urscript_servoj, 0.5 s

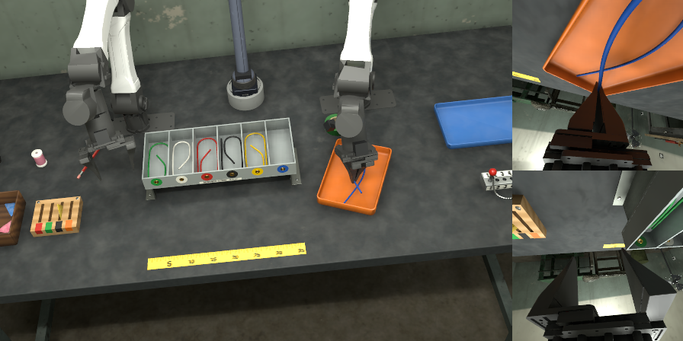R joints -8 -23 126 44 77 -20, 325 -312 120, 54 15 -83, -27 96 0, 75. L joints 14 -7 132 26 100 22, 360 236 45, 51 4 -86, -16 99 -4, 1. Camera 1309 38 1225, -65 -2 -76, 7 99 -8
servoj([-0.1361, -0.3955, 2.2070, 0.7722, 1.3437, -0.3420]) # right
rq_move(0) # right
servoj([0.2510, -0.1282, 2.2995, 0.4571, 1.7406, 0.3775]) # left
rq_move(250) # left

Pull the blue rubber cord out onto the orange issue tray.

servoj([0.2712, -0.1031, 2.3525, 0.4018, 1.8158, 0.4998]) # left
rq_move(255) # left
